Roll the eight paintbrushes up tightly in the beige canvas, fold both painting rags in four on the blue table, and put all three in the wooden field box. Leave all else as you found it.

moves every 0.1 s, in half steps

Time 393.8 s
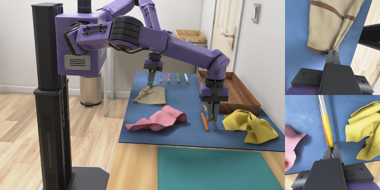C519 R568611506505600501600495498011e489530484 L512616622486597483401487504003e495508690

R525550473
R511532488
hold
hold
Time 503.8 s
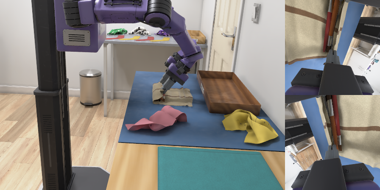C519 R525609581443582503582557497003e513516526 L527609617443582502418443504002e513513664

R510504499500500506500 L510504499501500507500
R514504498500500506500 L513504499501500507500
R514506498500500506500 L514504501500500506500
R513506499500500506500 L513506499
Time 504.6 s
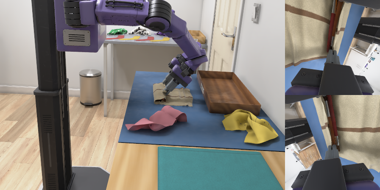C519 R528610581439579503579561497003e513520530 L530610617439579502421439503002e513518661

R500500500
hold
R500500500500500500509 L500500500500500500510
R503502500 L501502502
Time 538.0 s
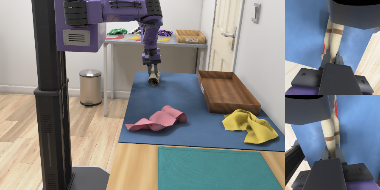C519 R518612648516598510599485496022e507519568 L519612676515598489401516504019e471495721

hold
hold
hold
hold
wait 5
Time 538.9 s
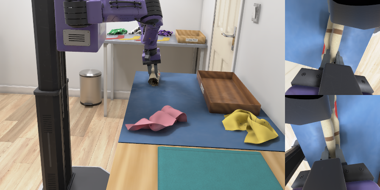C519 R518612648516598510599485496022e507519568 L519612676515598489401516504019e471495721

hold
hold
hold
hold
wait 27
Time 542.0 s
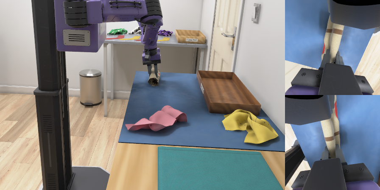C519 R518612648516598510599485496022e507519568 L519612676515598489401516504019e471495721

hold
hold
hold
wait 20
R500498500500500500507 L500498500500500500510
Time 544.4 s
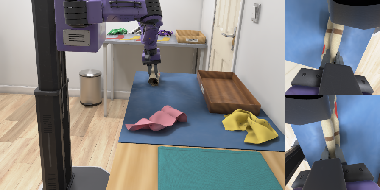C519 R518612648516598510599485496022e507519568 L519612676515598489401516504019e471495721

R500498500501500502524e503514492 L500498500501500502527
R503494500501500504500 L503494500501500504500
R504490499501500507512 L504490499501500507512
R509484498501500510500 L507486499501500510500
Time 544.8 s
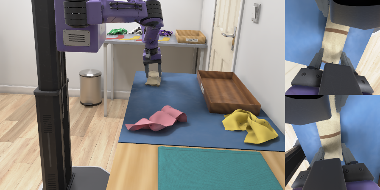C519 R519610648513599510599487495058e508521566 L520611676513599489401513504058e472494720

R507482499501500510507 L507482499501500510507
R508480501501500510500 L508480501501500510500
R508478501501500510500 L508476501501500510500
R510476499 L510476499499500508500
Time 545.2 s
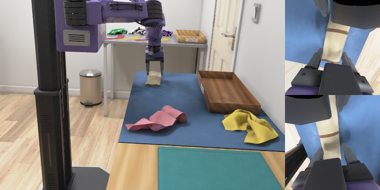C519 R520607648507599511600493495065e508521565 L521607676507599489400507504065e473492719

R511476498501500507504 L509476498499500508504
R510476496500500506500 L511476498501500507500
R511476498501500507500 L511476498500500506500
R511476498500500506500 L513476497500500506500
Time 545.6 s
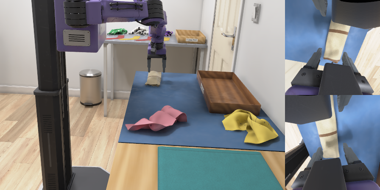C519 R522603648504599511600496495069e509520564 L523604676503599489400504504069e473491718

R513478497500500506500 L512478495500500506500
R513480497 L513478497
R512482495500500503500 L512482495501500504500
R510484496 L510486496
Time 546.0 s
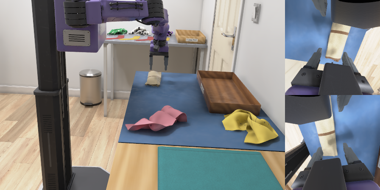C519 R524600647501599511600499495069e509519563 L525600675500599489400501504069e473490717

R507490496501500502500 L507490496
R504494499 L504494499
hold
hold
hold
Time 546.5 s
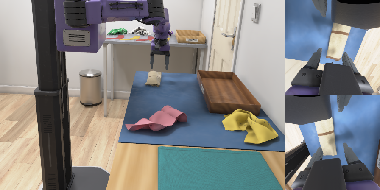C519 R525599647501599511600500495069e509518562 L526599675500599489400500504069e474489717

R494506500500500500508 L494504500500500500508
R489512499500500500521e501510502 L487512501500500500521
R480524501e501514504 L480524501
R479532503e498520504 L479534503e503506503
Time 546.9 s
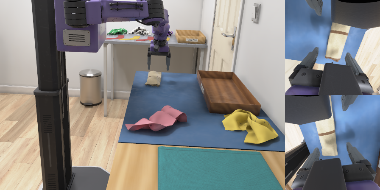C519 R523600647501599511600500495090e509519562 L524601675500599490400500504090e474490717

R479540503 L479540503e510514502
R481544503 L481544503e514518501
R486548502 L486546502
R490550501 L490548501
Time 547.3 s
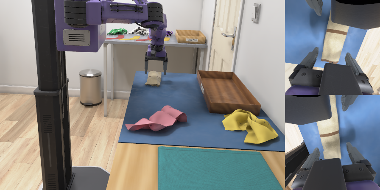C519 R520608648501599511600500495090e509523564 L521608675500599489400500504090e476492717

R493548501 L493548501
R496546501 L496548501
R497540500 L497540500
R497530500 L499530498
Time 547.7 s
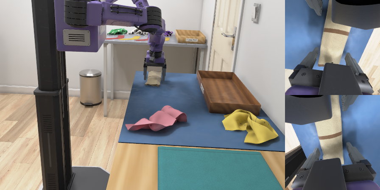C519 R519616648501599511600500496090e507527566 L520616675499599490400500504090e481496715

R499518498e498518501 L500516500
hold
hold
R500500500
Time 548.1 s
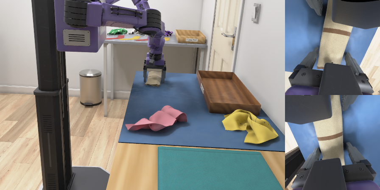C519 R519618648501599511600500496090e507529565 L520618675500599489400500504090e482497715

hold
hold
R500500500500500500497 L499500498500500500497
R500500500500500500496
L500500500500500500497
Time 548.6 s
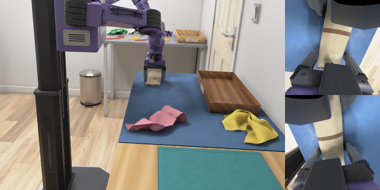C519 R519618648501599511600500495086e507529566 L520618675500599489400500504084e482497715

R499500498500500500497 L500500500
L500500500500500500497
R500500500500500500497
L500500500500500500497
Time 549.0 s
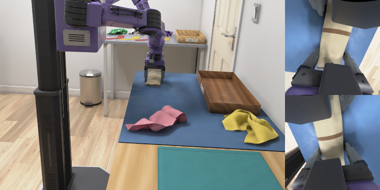C519 R519618648501599511600500495080e507529565 L520618675500599489400500504081e482497715

R500498500500500500497
L500500500500500500497
R500500500500500500497
R500500500 L499500498500500500497
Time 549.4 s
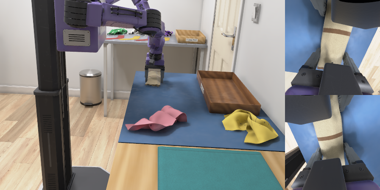C519 R519618648501599511600500495074e507529566 L520618675500599489400500504072e482497715

R500500500500500500497
L500500500500500500497
R500500500500500500497
L500500500500500500497
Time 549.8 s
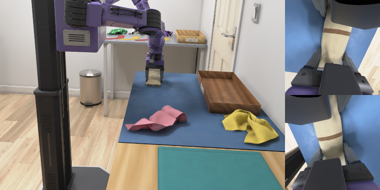C519 R519618648501599511600500495068e507529566 L520618675500599489400500504066e482497715

R499500498500500500497
L500500500500500500497
R500500500500500500497
R500500500 L500498500500500500497
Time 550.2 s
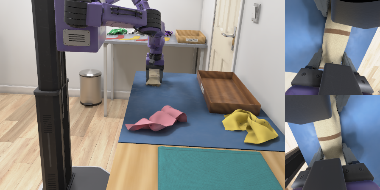C519 R519618648501599511600500495062e507529566 L520618675500599489400500504061e482497715

R500500500500500500497
L500500500500500500497
R500500500500500500497
L500500500500500500497
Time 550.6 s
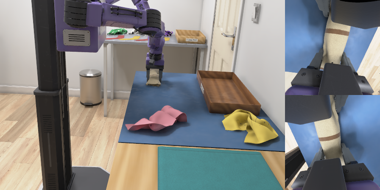C519 R519618648501599511600500495056e507529566 L520618676500599489400500504058e482497715

R500500500500500500497
L500500500500500500497
R500500500500500500497
L500500500500500500497
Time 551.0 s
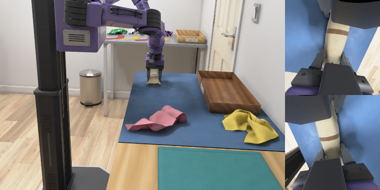C519 R519618648501599511600500495051e507529566 L520618676500599489400500504049e482497715

R500500500500500500497
L500498500500500500497
hold
L499500498
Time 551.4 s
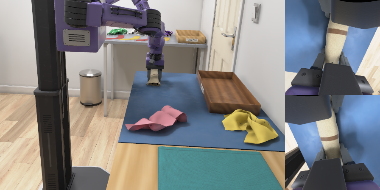C519 R519618648501599511600500495048e507529566 L520618676500599489400500504046e482497715

hold
hold
hold
hold
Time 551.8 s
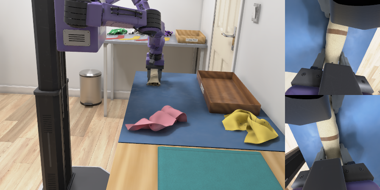C519 R519618648501599511600500496048e507529566 L520618675500599489400500504046e482497715

hold
hold
hold
hold
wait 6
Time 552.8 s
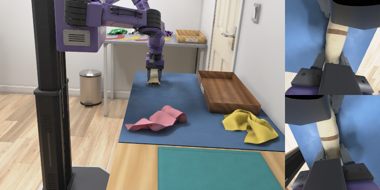C519 R519618648501599511600500495048e507529566 L520618675500599489400500504046e482497715

hold
hold
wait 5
R499500498500500500497 L500500500500500500497
R499500498500500500509 L500500500500500500496
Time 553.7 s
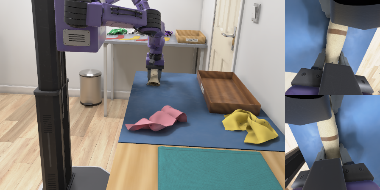C519 R519618648501599511600500496045e507529566 L520618675500599489400500504042e482497715

R502500499500500500497
L500500500500500500497
R500500500500500500497
hold
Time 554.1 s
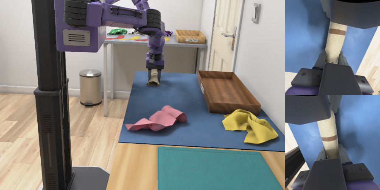C519 R519618648500599511600500496040e507529566 L520618675500599489400500504040e482497715

hold
hold
hold
hold
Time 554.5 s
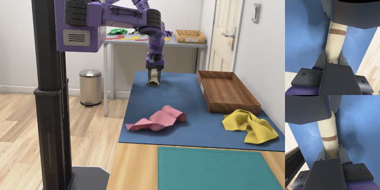C519 R519618648501599511600500496040e507529566 L520618675500599489400500504040e482497715

hold
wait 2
R500498500 L500498500
hold
R500496500 L500496500
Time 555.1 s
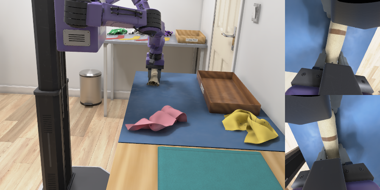C519 R519618648501599511600500496040e507529566 L520618676500599489400500504040e482497715

hold
R502496499 L500496500
R502496499500500500497 L500496500500500500497
R500496500500500500496 L500496500500500500496
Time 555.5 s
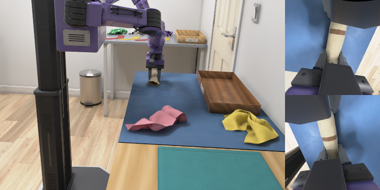C519 R519617648500599511600500496036e507529566 L520617676500599489400500504036e481497715

R499496498
R499496498500500500497 L500498500500500500497
L500496500
R500498500
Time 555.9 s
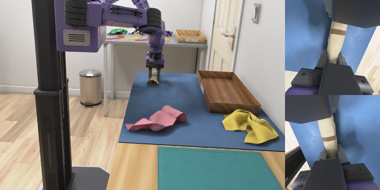C519 R519617648500599511600500496033e507528565 L520617676500599489400500504033e481496715

R500498500 L500496500500500500497
R500496500500500500497
R500496500500500500509 L499496498
R500496500500500500497
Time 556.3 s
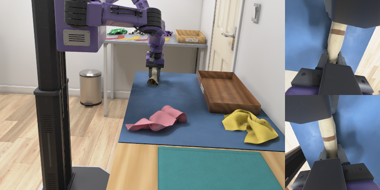C519 R519616648500599511600500496032e507528565 L520617676499599489400500504030e481496715

L500496500
R500496500 L500496500
hold
L500496500
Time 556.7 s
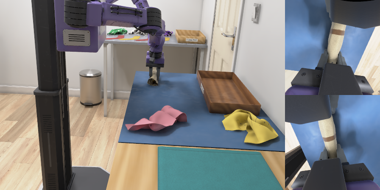C519 R519616648500599511600500496028e508528565 L520616676500599489400500504030e480496716

R499498498
R499496498
L499496498
R500496500
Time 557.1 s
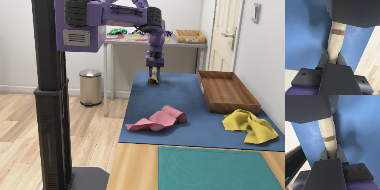C519 R519615648501599511600500496028e508527565 L520616676500599489400500504030e480496716

hold
R500496500 L500496500
hold
R500496500 L500496500
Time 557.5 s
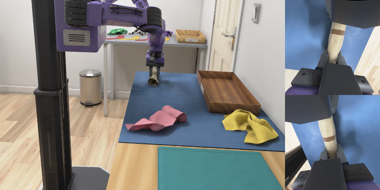C519 R519615648500599511600500496028e508527565 L520615676500599489400500504030e480495716

hold
R500496500 L500496500
hold
R499498498500500500497 L500498500502500499497
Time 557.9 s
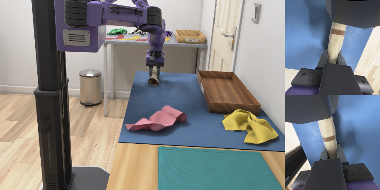C519 R519614648500599511600500496028e508527565 L520615676500599489400500504030e480495716

R499498498500500500496 L499498498500500500496
hold
hold
hold
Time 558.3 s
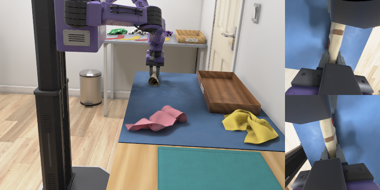C519 R519614648500599511600500496024e508526565 L520614675500599489400500504026e479495716

hold
hold
hold
hold
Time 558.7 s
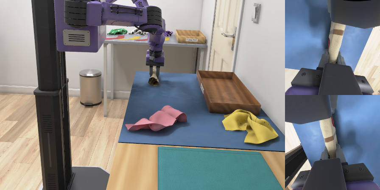C519 R519614648500599511600500496024e508526565 L520614675500599489400500504026e479495716

hold
hold
hold
hold
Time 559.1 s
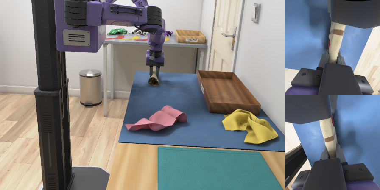C519 R519614648500599511600500496024e508526565 L520614675500599489400500504026e479495716

hold
hold
hold
hold
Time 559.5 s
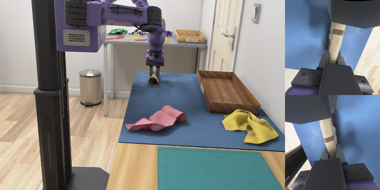C519 R519614648500599511600500496024e508526565 L520614675500599489400500504026e479495716

hold
hold
hold
R500498500 L500498500
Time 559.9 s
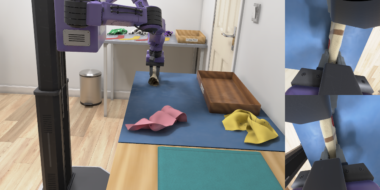C519 R519614648500599511600500496024e508526565 L520614675500599489400500504026e479495716

R500496500 L500496500
R500494500 L500494500500500500497e495500504
R500494500500500500497 L500494500500500500496e495500504
R500494500500500500496 L500494500e494502505
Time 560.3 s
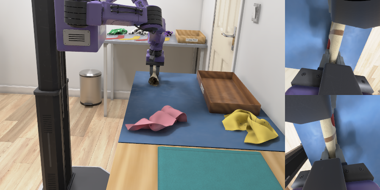C519 R519613648500599511600500496021e508526565 L520614676500599489400500504023e479495716

hold
R502496499 L500496500
R502494499 L500494500500500500497
L500494500500500500496
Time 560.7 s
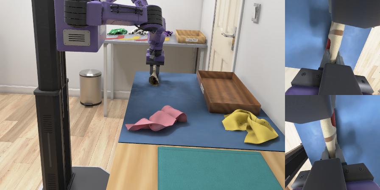C519 R519612648500599511600500496021e508526565 L520613676500599489400500504019e478495717

R500494500 L499494498
R500494500
L500496500
R500494500 L500496500
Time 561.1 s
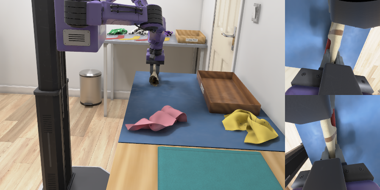C519 R519612648500599511600500496021e508525565 L520612675500599489400500504019e478494717

L500494500
R500494500 L500494500
L499494498
R500494500 L499494498
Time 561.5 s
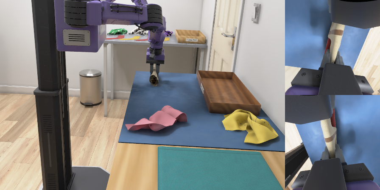C519 R519611648500599511600500496021e508524565 L520611676500599489400500504019e477494717

hold
R500494500 L500494500
R499494498
R499494498 L499494498
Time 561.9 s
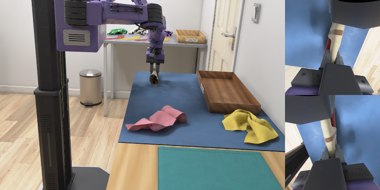C519 R519610648500599511600500496021e508524565 L520610676500599489400500504019e477493717

R499492496 L497492497
R498488494e503494492 L498488494
R496484493e505494490 L496484493
R495484494 L496484493
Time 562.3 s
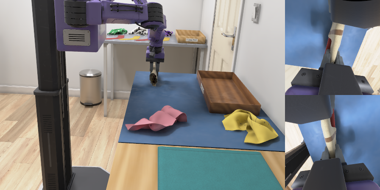C519 R519608647500599511600500496020e509523563 L520609675500599489400500504019e476492717

R495484491 L495484491500500500497
R492484491 L493484492500500500496
R494484490500500500497 L494484490
R492486488500500500496 L492486488
